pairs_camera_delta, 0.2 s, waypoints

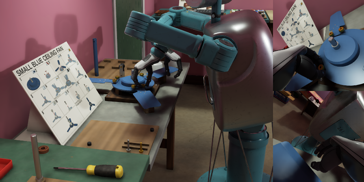R 175 -81 1751, 2 93 36, 84 18 -51, 24, tips 15 27 124, 24 66 125, 7 66 125. L 30 -31 1587, 2 93 36, 93 -15 34, 20, tips 15 -29 125, 23 -64 125, 7 -64 125. Base. Camera 616, -2 -93 -36

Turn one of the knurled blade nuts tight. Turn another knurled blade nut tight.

R: position x=-4 y=+1 z=+6 rotation rx=+0.0 ry=-0.3 rz=+0.0 grip=-1 thumb thumb_x=+0 thumb_y=+0 thumb_z=+0 index index_x=+0 index_y=+0 index_z=+0 middle middle_x=+0 middle_y=+0 middle_z=+0 | L: position x=+0 y=+0 z=+0 rotation rx=+0.3 ry=+0.1 rz=+0.0 grip=+1 thumb thumb_x=+0 thumb_y=+0 thumb_z=+0 index index_x=+0 index_y=+2 index_z=+0 middle middle_x=+0 middle_y=-1 middle_z=+0 | base forward=+0 left=+0 turn_left=+0.0
